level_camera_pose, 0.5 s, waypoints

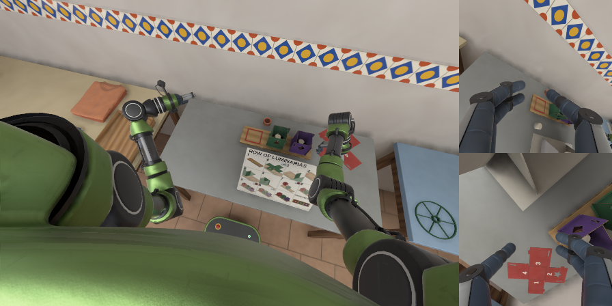R 505 807 381, 0 100 0, -62 0 78, 63, tips 0 -41 145, 12 40 147, -12 40 147. L -183 571 558, 41 54 74, 85 -51 -11, 33, tips 0 26 145, 12 -24 146, -12 -24 146. Base. Camera 1018, 0 90 44, 100 0 0
R626702345500600500438500578063t500500500i500500500m500500500 L454643389541554574585449489033t500500500i500500500m500500500 B500500500

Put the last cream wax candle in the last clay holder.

R626702345500600500438500578064 L454643389541554573585449489033t500500499m500499500 B500650501
